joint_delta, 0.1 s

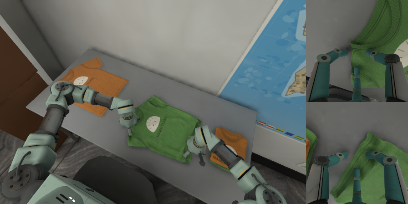R joints 84 47 -98 106 -126 94 119, 476 -240 17, 0 0 -100, -5 100 0, 52, tips 0 -34 147, 29 17 147, -30 17 146. L joints 83 33 -98 110 -129 98 21, 448 132 17, 0 0 -100, 89 -45 0, 52, tips 0 34 146, 30 -17 147, -30 -17 147. Torso joints 259. Base. Camera 160 -128 888, 49 21 -85, 43 -90 3

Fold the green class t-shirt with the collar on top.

R495499499498497496501501t500499500i501500500m500500500 L498500499497499498499499t500501500i500500500m500500500 B500500500
